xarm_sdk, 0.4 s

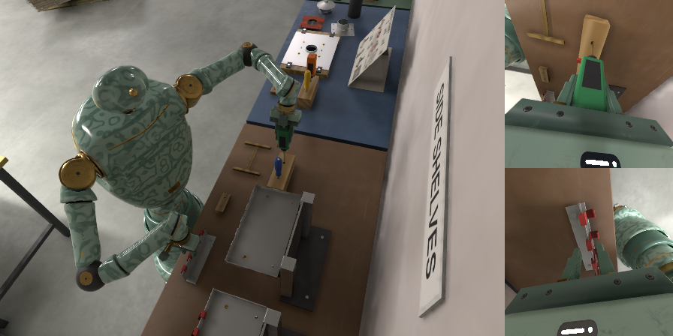R 381 -150 103, 0 0 -100, -94 -35 0, 28. L 402 397 239, 11 -27 -96, 94 34 1, 42. Base. Camera 953 -345 1273, -43 43 -80, 77 63 -7
right.set_servo_cartesian([381.0, -149.9, 103.5, -180.0, -0.2, -69.7])
right.set_gripper_position(218)
left.set_servo_cartesian([401.6, 396.6, 238.5, 179.5, 17.1, 109.7])
left.set_gripper_position(322)
base.move(0.0, 0.0, 0.0)

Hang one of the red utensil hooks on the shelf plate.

right.set_servo_cartesian([380.7, -149.9, 103.5, -180.0, -0.2, -69.7])
left.set_servo_cartesian([443.2, 363.6, 314.1, 179.1, 16.2, 116.4])
left.set_gripper_position(245)
base.move(0.1, 0.0, 0.0)
